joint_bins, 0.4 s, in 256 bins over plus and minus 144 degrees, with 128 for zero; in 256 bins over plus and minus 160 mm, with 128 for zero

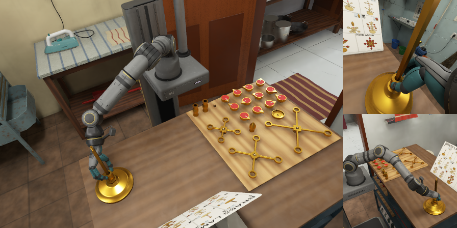R joints 32 63 -45 71 97 47 -46, 471 -461 91, 39 26 -88, 56 -83 0, 22, tips 12 22 104, 17 56 105, 4 57 106. Torso joints 593. Base. Camera 1013 -363 830, -66 24 -71, 44 89 -12

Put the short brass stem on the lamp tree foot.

128 128 128 128 128 128 128 84 127 118 130 128 135 129 128 134 130 128 128 128 128
